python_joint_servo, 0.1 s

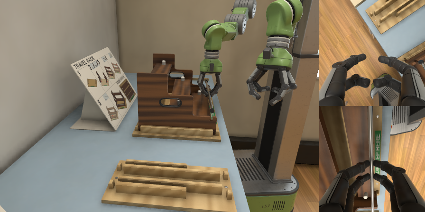R joints -56 36 18 41 144 113 29, 401 277 112, 0 4 -100, -98 18 0, 4, tips 18 -10 146, 18 10 146, -18 10 146, -18 -10 146. L joints 60 -21 74 61 141 117 -145, 313 605 202, 16 27 -95, 71 -70 -8, 26, tips 18 21 137, 18 -21 147, -18 -11 109, -18 11 108. Torso joints 759. Base. Camera 668 1262 458, -5 -92 -38, -100 5 0
right.servo_j([-0.969, 0.624, 0.311, 0.710, 2.515, 1.968, 0.505])
right.gripper.move(0.004)
right.move_thumb(0.018, -0.010, 0.146)
right.move_index(0.018, 0.010, 0.146)
right.move_middle(-0.018, 0.010, 0.146)
right.move_ring(-0.018, -0.010, 0.146)
left.servo_j([1.055, -0.374, 1.287, 1.068, 2.461, 2.041, -2.534])
left.gripper.move(0.026)
left.move_thumb(0.018, 0.021, 0.137)
left.move_index(0.018, -0.021, 0.147)
left.move_middle(-0.018, -0.011, 0.109)
left.move_ring(-0.018, 0.011, 0.108)
torso.move(0.759)
base.move(0.000, 0.000, 0.000)

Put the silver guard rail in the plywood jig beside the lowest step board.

right.servo_j([-0.967, 0.623, 0.310, 0.712, 2.519, 1.962, 0.506])
right.gripper.move(0.000)
right.move_thumb(0.018, 0.005, 0.139)
right.move_index(0.018, -0.011, 0.135)
right.move_middle(-0.018, -0.011, 0.135)
right.move_ring(-0.018, 0.012, 0.135)
left.move_middle(-0.018, -0.012, 0.108)
left.move_ring(-0.018, 0.011, 0.109)
